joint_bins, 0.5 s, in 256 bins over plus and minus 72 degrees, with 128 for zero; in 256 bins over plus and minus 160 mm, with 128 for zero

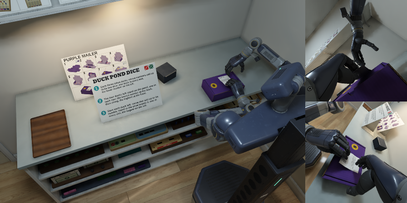R joints 41 83 -68 70 98 -90 -50, 544 -200 131, -3 -14 -99, 19 97 -14, 79, tips 15 0 124, 21 94 125, 4 94 125, -13 95 122, -27 96 107. L joints -14 48 -89 82 -53 -96 90, 490 -138 102, 91 2 -42, -43 6 -90, 0, tips 15 -44 124, 22 -54 125, 4 -54 125, -12 -48 121, -28 -50 109. Torso joints 483. Base. Camera -387 746 1290, 60 -22 -77, -36 -93 -1

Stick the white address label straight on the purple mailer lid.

125 127 128 129 126 130 132 212 128 128 128 128 128 128 128 128 128 128 128 128 128 128 128 127 128 129 127 128 128 128 0 128 128 128 128 128 128 128 128 128 128 128 128 128 128 128 128 128 128 128
